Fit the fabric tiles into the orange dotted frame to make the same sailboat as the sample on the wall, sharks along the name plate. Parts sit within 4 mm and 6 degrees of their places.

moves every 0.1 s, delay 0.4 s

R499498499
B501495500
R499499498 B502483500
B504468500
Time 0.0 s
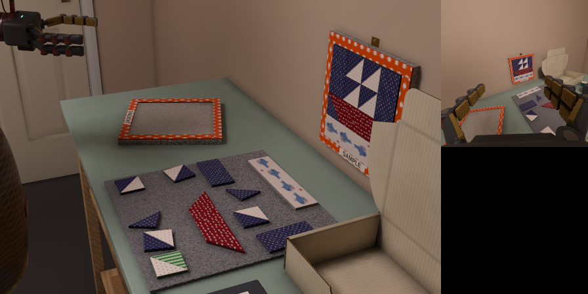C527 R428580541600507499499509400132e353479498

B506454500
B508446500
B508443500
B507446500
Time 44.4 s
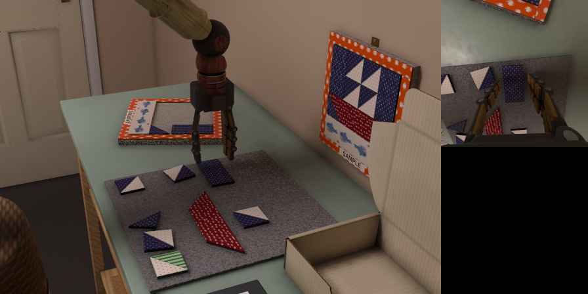C527 R495650532500600500594500533065e422519486

R499510498
R499504499
hold
hold
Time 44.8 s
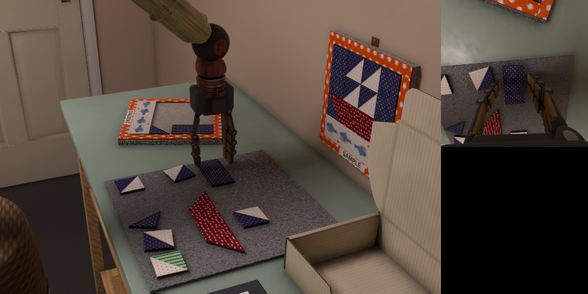C527 R495653532500600500594500534065e423520487

R500498499500500499485
hold
hold
hold
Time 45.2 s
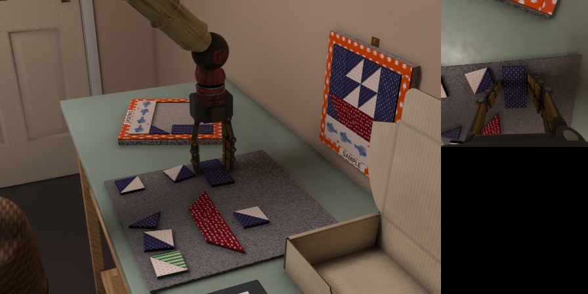C527 R494656532500600500594500534065e424521487

hold
hold
hold
R499498499500500500493
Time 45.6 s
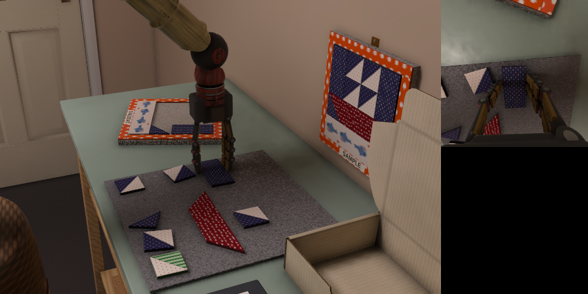C527 R495656532500600500594500534057e423521487

R499497499500500500490
R499493499
R499487500
R499477502502498498500
R498469505503497496500
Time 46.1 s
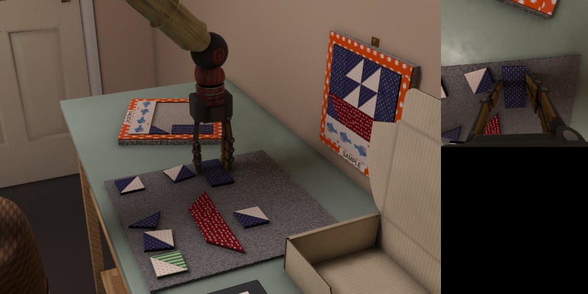C527 R495656532500600500594500534056e423521487

R497464511505495492500
R496464518507494489500
R495469522508492487500
R495475524509491486500
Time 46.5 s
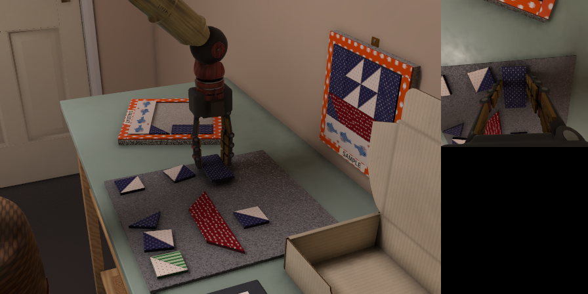C527 R495652532501600501594499535056e421519486

R495480526509490486500
R495483527508490486500
R494485529508489486500
R493487531508489486500
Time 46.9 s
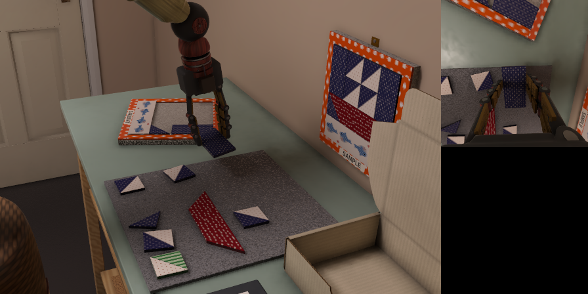C527 R493638539516598510589482542056e410511482

R492489533507488487500
R492491537506487488500
R491493543503485490500
R489495549499483493500
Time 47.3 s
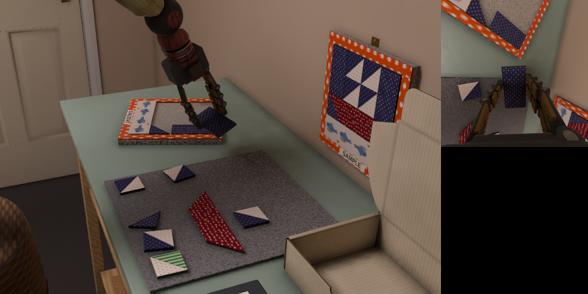C527 R491632551533591525576459551056e400508479

R488496552496482494500
R488498553496482494500
R488499551496482495500
R488500549495483496500
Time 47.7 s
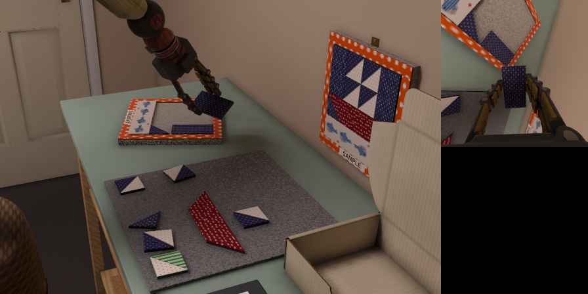C527 R488628567542582539557443560056e397509481

R490501544492485499500
R491504538488487502507
R492505532487488505500
R493507528486489506500
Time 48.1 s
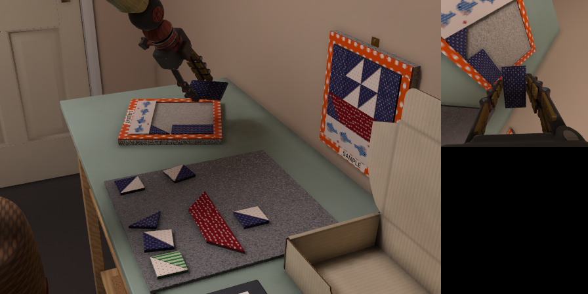C527 R484628589538582544535444575056e400512491

R493508526486490507500
R494510525486490508500
R494513523487490509500
R494516522488491509500
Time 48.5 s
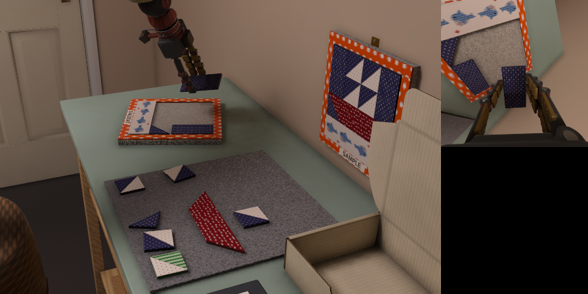C527 R480631606527589537519458589056e406519504

R494520519488493508500
R495523516489494507500
R496525510492495506500
R498523505495497504500
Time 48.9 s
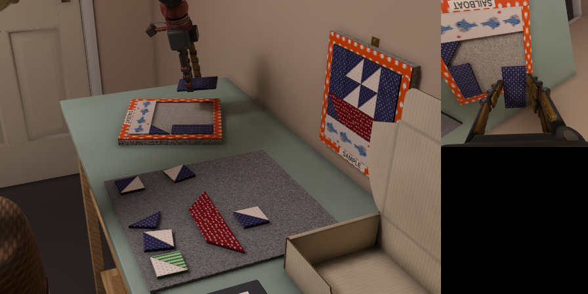C527 R477635617512597520508479597057e413531520

R499515501
R499507500
R499501499
hold
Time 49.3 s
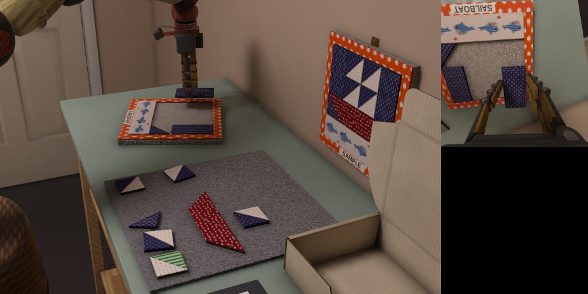C527 R475646625500600505500495600057e420549534

hold
hold
R497500499501499499500
R495501499
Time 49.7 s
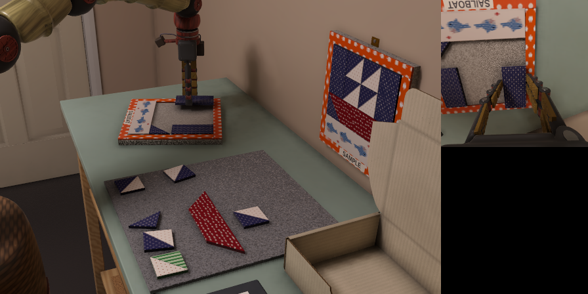C527 R475650625498600503499497600057e421553536

R496502499
R499502499
R500504499
R500504499
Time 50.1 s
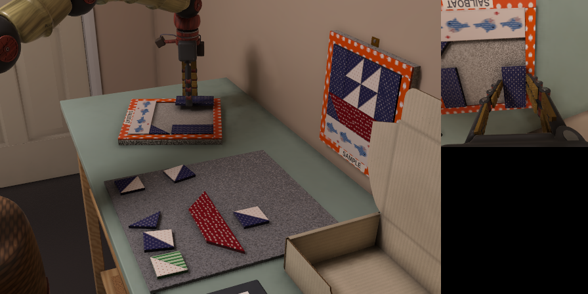C527 R475651625498600503499497600057e421553536

R500502500
R501500500
R501499500
R500499499500500500510
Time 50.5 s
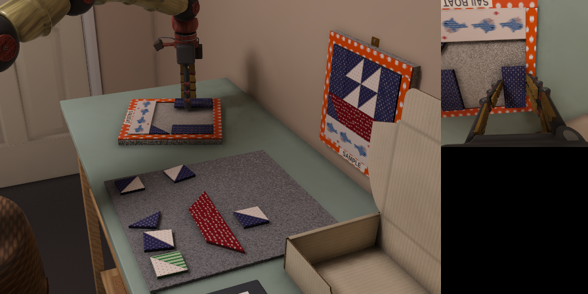C527 R474653626499600504499496600057e421553536

R500499499500500500506
hold
hold
hold
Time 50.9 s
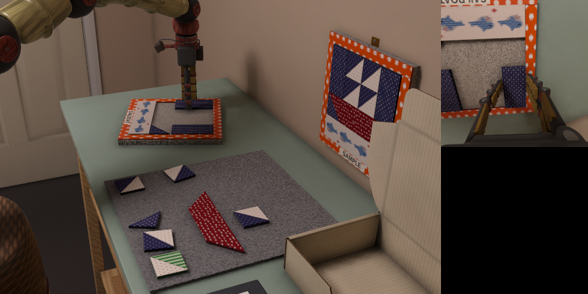C527 R474654626499600504499496600057e421555536

hold
hold
hold
hold
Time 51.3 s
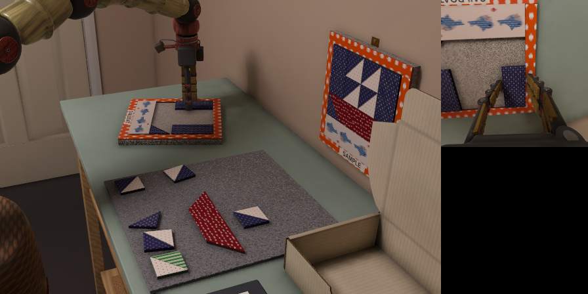C527 R474655626499600503499497600065e421555537

hold
R499493497501500500500
R499487495502500499500
R501479490504502497500
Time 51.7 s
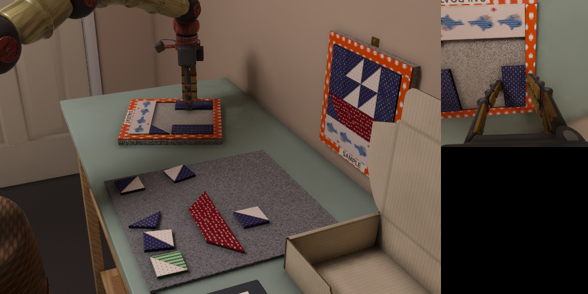C527 R474655626499600504499496600063e421555537

R503475484507503496500
R506475476510505494500
R509477469512507492500
R510481463512509490500
R511484460512510490500
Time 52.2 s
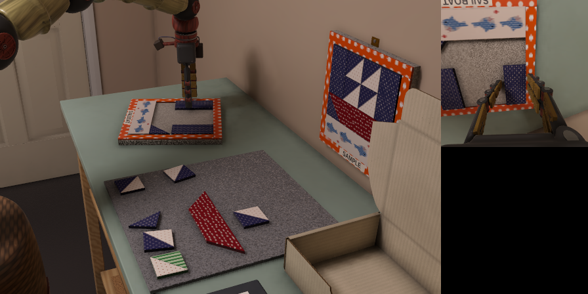C527 R475652625500600505499495600063e420550534

R510487458513510491500
R512489456513510492500
R512490453513511492500
R513492450512512493503
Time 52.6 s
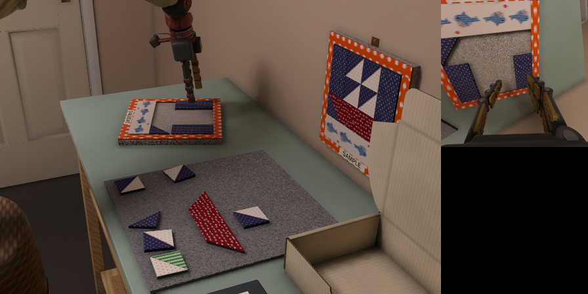C527 R478643615511597520507480598063e414531518

R514493448510512494500
R515495447508511496500
R515496447505512499500
R515497446502512501500
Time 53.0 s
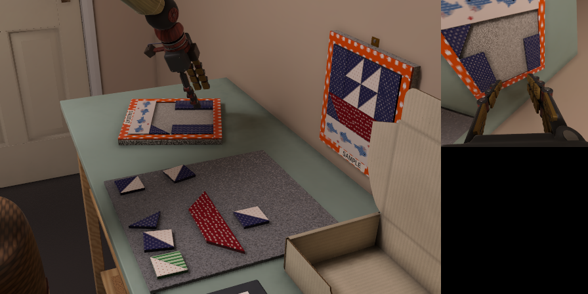C527 R484638595530588536518458589063e407519500

R515497445501512502500
R515498444500512502500
R515498445500513502500
R515499445500513502500
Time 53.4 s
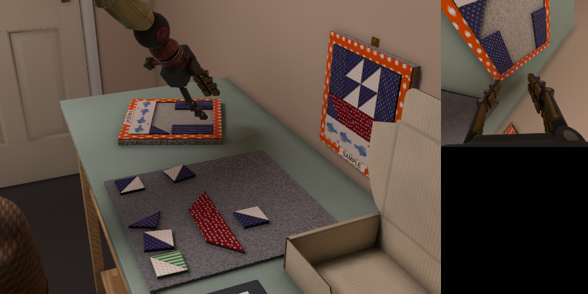C527 R490636573541581541530445578066e403513487

R516499444501513502500
R516500444500512503500
R516500444498512505500
R516501444496513509500
